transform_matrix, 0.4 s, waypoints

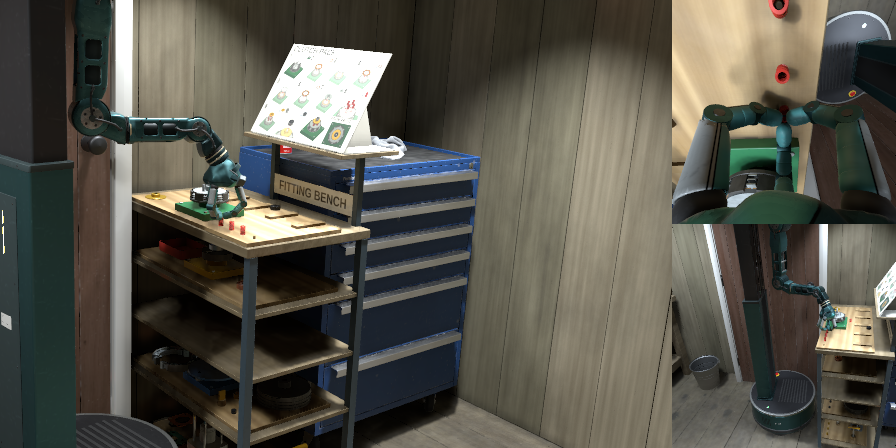R 348 -141 870, 0 1 -100, -77 64 0, 8, tips 0 -12 136, 11 6 137, -11 6 137. Base. Camera -1072 -1739 1395, 74 63 -24, 66 -75 6
matrix: -0.642 -0.766 0.002 0.348 -0.766 0.642 0.005 -0.141 -0.005 0.002 -1.000 0.870; gripper: 0.008; thumb: 0.000 -0.012 0.136; index: 0.011 0.006 0.137; middle: -0.011 0.006 0.137
base: 0.000 0.000 0.000

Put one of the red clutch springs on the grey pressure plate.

matrix: -0.632 -0.775 0.003 0.361 -0.775 0.632 0.005 -0.114 -0.005 0.001 -1.000 0.923; gripper: 0.000; thumb: 0.000 -0.007 0.133; index: 0.002 0.001 0.131; middle: -0.002 0.001 0.131
